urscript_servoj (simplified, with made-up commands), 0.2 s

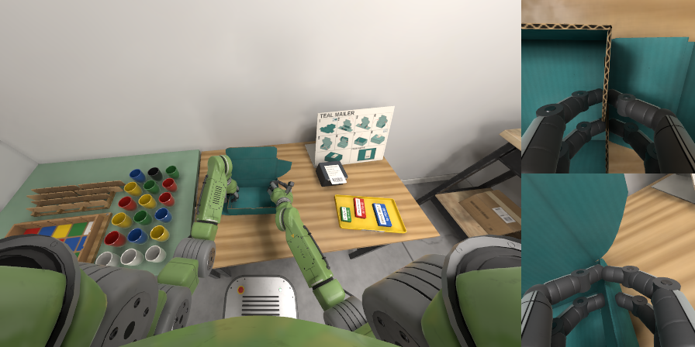R joints -22 -40 52 74 138 38 -38, 544 -86 83, 86 4 -50, -15 -93 -35, 0, tips 18 -10 139, 18 1 135, -18 14 142, -18 -10 140. L joints -6 -2 35 69 135 127 53, 504 151 39, 1 0 -100, -3 100 0, 0, tips 19 3 143, 18 -11 146, -18 -7 143, -18 6 143. Torso joints 762. Base. Head 0 54. Camera 103 -2 799, 58 0 -81, 0 -100 0
right: servoj([-0.3897, -0.6930, 0.9132, 1.2930, 2.4049, 0.6580, -0.6615])
right: rq_move(255)
right: set_thumb([0.018, -0.010, 0.139])
right: set_index([0.018, 0.001, 0.135])
right: set_middle([-0.018, 0.014, 0.142])
right: set_ring([-0.018, -0.010, 0.140])
left: servoj([-0.1065, -0.0275, 0.6079, 1.2071, 2.3549, 2.2194, 0.9174])
left: rq_move(255)
left: set_thumb([0.019, 0.003, 0.143])
left: set_index([0.018, -0.011, 0.146])
left: set_middle([-0.018, -0.007, 0.143])
left: set_ring([-0.018, 0.006, 0.143])
set_torso([0.762])
set_base([0.000, 0.000, 0.0000])
set_head([0.0016, 0.9494])

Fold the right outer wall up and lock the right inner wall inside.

right: servoj([-0.3981, -0.6848, 0.9261, 1.2513, 2.3862, 0.6403, -0.7927])
right: rq_move(190)
right: set_thumb([0.018, -0.024, 0.147])
right: set_index([0.018, 0.024, 0.147])
right: set_middle([-0.018, 0.028, 0.148])
right: set_ring([-0.018, -0.029, 0.148])
left: servoj([-0.1044, -0.0165, 0.5921, 1.1910, 2.3633, 2.2060, 0.9231])
left: set_thumb([0.020, -0.006, 0.138])
left: set_index([0.017, 0.001, 0.142])
left: set_middle([-0.018, 0.008, 0.136])
left: set_ring([-0.018, -0.009, 0.136])
set_base([0.000, 0.000, 0.0003])
